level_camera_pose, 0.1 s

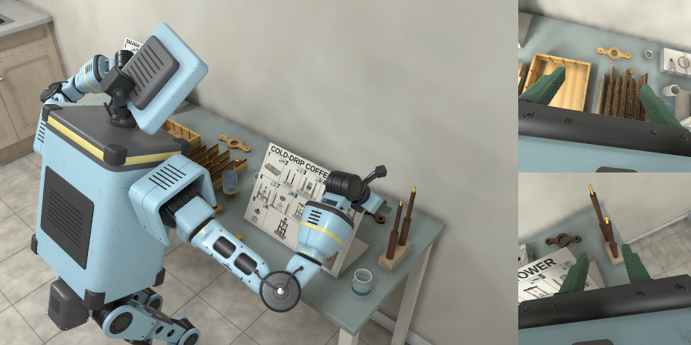R 322 908 1015, 61 68 41, 55 1 -83, 50. L -377 839 1621, 48 72 49, 72 0 -70, 110. Base. Camera 1207, -2 61 79, 100 3 0
R580727504561568541555501417050 L406710655548572549572500430110 B500500500

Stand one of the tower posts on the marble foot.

R583730505562568540554500416050
